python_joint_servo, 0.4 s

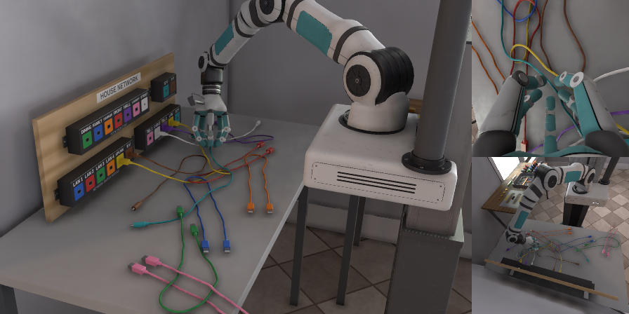R joints 36 65 66 16 74 26, 558 -285 52, -16 44 -88, 30 -83 -47, 30, tips 0 -23 146, 22 -7 147, 13 19 147, -13 19 147, -22 -7 146. Torso joints 731. Base. Camera -9 1155 707, 29 -86 -41, -94 -33 3
arm.servo_j([0.635, 1.138, 1.148, 0.274, 1.284, 0.456])
arm.gripper.move(0.030)
arm.move_thumb(0.000, -0.023, 0.146)
arm.move_index(0.022, -0.007, 0.147)
arm.move_middle(0.013, 0.019, 0.147)
arm.move_ring(-0.013, 0.019, 0.147)
arm.move_little(-0.022, -0.007, 0.146)
torso.move(0.731)
base.move(0.000, 0.000, 0.000)

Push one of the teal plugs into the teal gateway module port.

arm.servo_j([0.629, 1.166, 1.155, 0.277, 1.247, 0.433])
arm.move_little(-0.022, -0.007, 0.147)
